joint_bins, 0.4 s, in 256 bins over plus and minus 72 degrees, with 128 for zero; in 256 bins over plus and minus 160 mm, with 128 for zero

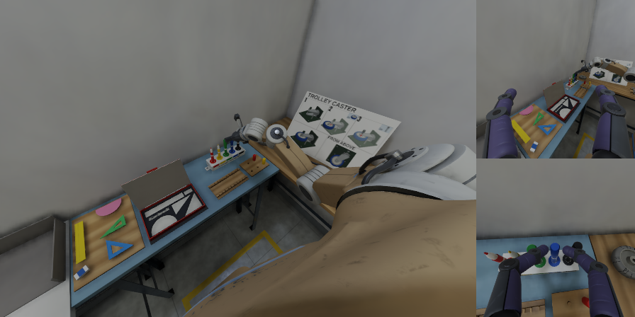R joints 24 24 0 88 -32 -56 132, 589 -396 1010, 76 -8 -65, -10 -99 0, 22, tips 0 -20 145, 0 19 146. L joints -24 43 52 130 -59 30 157, 329 310 1227, 62 -78 -7, -78 -62 8, 126, tips 0 75 146, 0 -74 147. Torso joints 628. Base. Head -37 46. Camera 80 -47 1499, 56 -42 -72, -60 -80 0

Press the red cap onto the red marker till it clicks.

104 129 148 160 112 121 144 47 128 128 128 128 128 128 128 128 128 128 128 128 128 255 128 128 128 128 128 128 129 128 128 128 128 128
